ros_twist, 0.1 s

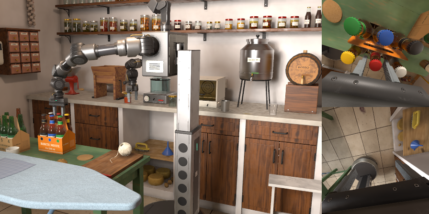R 469 -324 223, 0 0 -100, 0 -100 0, 110. L 621 374 209, 0 0 -100, 100 9 0, 46. Base. Camera -770 1968 650, 39 -90 -18, -92 -40 0

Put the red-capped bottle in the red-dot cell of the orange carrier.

right_twist: {linear: {x: 0.000, y: 0.000, z: 0.000}, angular: {x: 0.00, y: 0.00, z: 0.00}}
right_gripper: {position: 0.110}
left_twist: {linear: {x: 0.002, y: 0.000, z: 0.207}, angular: {x: 0.00, y: 0.00, z: 0.00}}
left_gripper: {position: 0.046}
cmd_vel: {linear: {x: 0.000, y: 0.000}, angular: {z: 0.00}}
